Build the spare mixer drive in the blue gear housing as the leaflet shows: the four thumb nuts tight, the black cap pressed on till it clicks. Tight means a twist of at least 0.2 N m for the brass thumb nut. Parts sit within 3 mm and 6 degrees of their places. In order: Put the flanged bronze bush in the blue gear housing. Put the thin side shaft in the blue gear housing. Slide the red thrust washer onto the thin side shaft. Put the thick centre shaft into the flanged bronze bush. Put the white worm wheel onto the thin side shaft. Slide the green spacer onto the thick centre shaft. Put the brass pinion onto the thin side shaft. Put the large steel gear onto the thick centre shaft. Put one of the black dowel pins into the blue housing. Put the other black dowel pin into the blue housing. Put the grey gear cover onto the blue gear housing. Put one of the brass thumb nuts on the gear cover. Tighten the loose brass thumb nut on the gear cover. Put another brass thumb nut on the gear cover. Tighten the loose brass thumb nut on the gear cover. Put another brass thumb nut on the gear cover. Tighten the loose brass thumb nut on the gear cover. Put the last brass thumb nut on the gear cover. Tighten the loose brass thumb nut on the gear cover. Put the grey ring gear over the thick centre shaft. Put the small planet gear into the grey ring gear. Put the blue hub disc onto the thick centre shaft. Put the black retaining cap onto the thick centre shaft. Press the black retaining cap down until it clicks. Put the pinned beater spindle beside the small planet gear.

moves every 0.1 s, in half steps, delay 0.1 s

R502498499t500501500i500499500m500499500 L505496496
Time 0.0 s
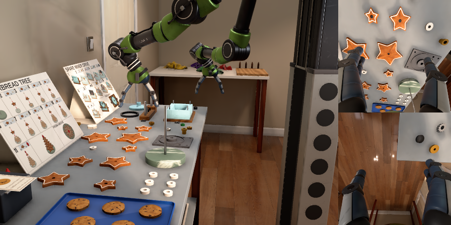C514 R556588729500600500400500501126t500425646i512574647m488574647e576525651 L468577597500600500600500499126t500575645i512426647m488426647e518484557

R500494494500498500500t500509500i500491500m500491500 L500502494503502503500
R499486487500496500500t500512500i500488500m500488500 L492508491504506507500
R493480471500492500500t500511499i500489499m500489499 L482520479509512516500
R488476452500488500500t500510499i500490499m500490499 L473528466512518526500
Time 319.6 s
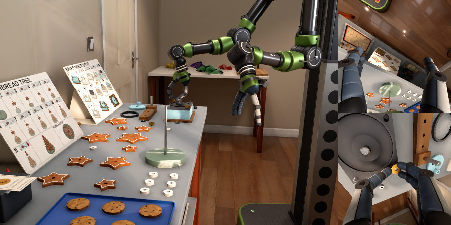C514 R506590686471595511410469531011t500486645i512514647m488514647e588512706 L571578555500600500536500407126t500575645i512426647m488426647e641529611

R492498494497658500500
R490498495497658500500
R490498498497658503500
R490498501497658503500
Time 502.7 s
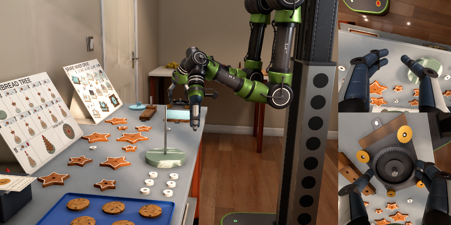C514 R513590672501600501587499451089t500446645i512553647m488552646e604563690 L524589560500600500495500400027t500522646i512479646m488479646e606563582

hold
R503502500
hold
hold
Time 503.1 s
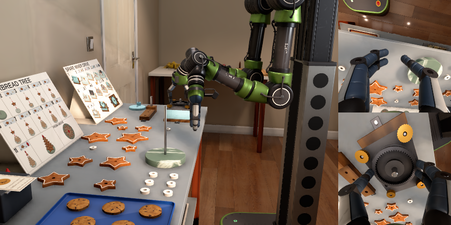C514 R513591671501600501587499451089t500446645i512553647m488552646e604563690 L524589560500600500495500400027t500522646i512479646m488479646e606563582

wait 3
R501500502
hold
hold
R503502500t500506500i500495500m500495500
Rt500499500i500499500m500499500
Rt500499500i500502500m500502500
Rt500498500i500503500m500503500
Rt500497500i500504500m500504500
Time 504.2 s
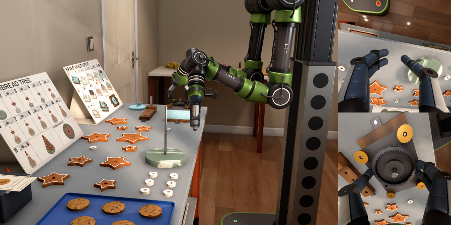C514 R513591671501600501587499451092t500444645i512553647m488552646e605563690 L524589560500600500495500400027t500522646i512479646m488479646e606563582

Rt500497500i500504500m500504500
Rt500497500i500502500
hold
R500496500m500502500
R500492500t500500501
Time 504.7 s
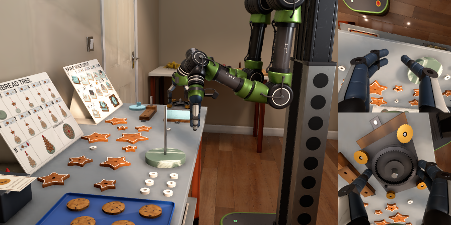C514 R513592671501600501587499451100t500440645i512558647m488557646e605563691 L524589560500600500495500400027t500522646i512479646m488479646e606563582

R501486502t500501500m500501500
R503478500t500501500
R503472500
R503470500
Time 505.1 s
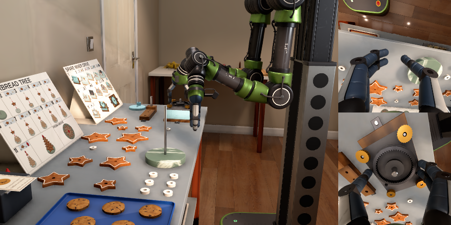C514 R513590671501600501587499451100t500441645i512558647m488558646e604563690 L524589560500600500495500400027t500522646i512479646m488479646e606563582

R501474502
R501482502
R500488500
hold
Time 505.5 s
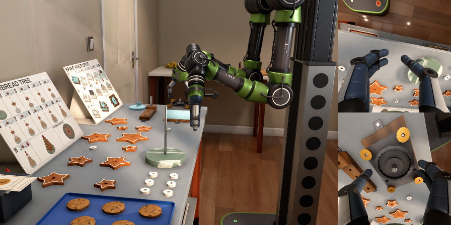C514 R513586671501600501587499451100t500441645i512558647m488558646e603563690 L524589560500600500495500400027t500522646i512479646m488479646e606563582

hold
hold
R503494500t500505500i500497500m500495500
R503488503t500512500i500489500m500487500
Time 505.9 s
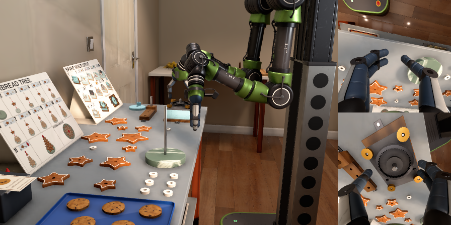C514 R513585671501600501587499451099t500441645i512557647m488558646e602563690 L524589560500600500495500400027t500522646i512479646m488479646e606563582

R504482510t500512500i500489500m500487500
R507478520t500512500i500489500m500487500
R509476532t500512500i500489500m500488500
R511480543t500512500i500488500m500488500
